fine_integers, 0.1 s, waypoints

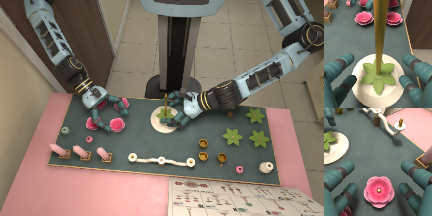R 503 -202 77, 46 64 -62, 81 -58 0, 65, tips 19 -41 131, 19 40 131, -19 40 131, -19 -41 131. L 457 -17 79, 0 -79 -62, -100 0 0, 67, tips 19 42 131, 19 -42 131, -19 -41 131, -19 41 131. Base. Camera 783 -6 696, -48 -5 -87, -9 100 -1
50290,-20166,7746,-22390,-11504,-10821,6543,1859,-4116,13122,1857,4047,13139,-1857,4049,13139,-1857,-4052,13139,45711,-1700,7927,16843,-16771,8195,6699,1857,4163,13057,1857,-4156,13064,-1857,-4141,13093,-1857,4133,13073,0,0,0

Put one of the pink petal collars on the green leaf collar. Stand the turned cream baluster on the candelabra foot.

50300,-20128,7748,-22328,-11502,-10839,6570,1859,-4139,13122,1857,4003,13139,-1857,4003,13139,-1857,-4005,13139,51471,12284,9672,18380,-15688,8812,4866,1857,3256,13060,1857,-3196,13068,-1857,-3253,13096,-1857,3175,13077,54,-38,1
